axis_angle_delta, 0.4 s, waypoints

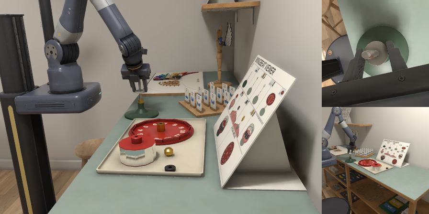R 384 -5 117, 2 50 -86, 100 -5 -1, 40. Base. Camera 627 -1249 398, -12 95 -28, 99 11 -5

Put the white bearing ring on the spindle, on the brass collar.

position: 0.1 -0.1 -2.9; rotation: -0.46 -0.88 -0.08 0.6; gripper: 5.3
base: 0.0 0.0 0.0
